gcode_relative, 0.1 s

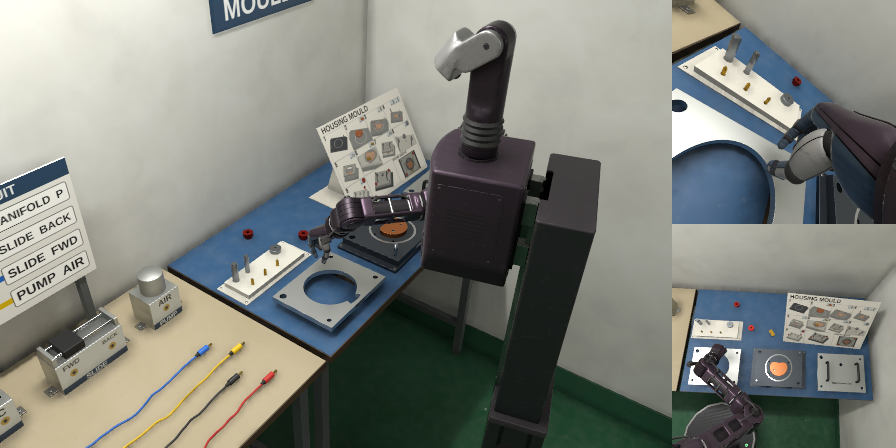R 445 -231 90, 0 2 -100, 91 -41 -1, 9, tips 13 24 105, 13 54 105, 5 37 62, -8 34 56, -18 33 50. Base. Camera -61 930 1070, 30 -76 -57, -93 -37 0

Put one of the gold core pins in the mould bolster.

G91 G1 X23.0 Y-1.3 Z-2.1 A-0.1 B0.0 C-0.7 S9.3
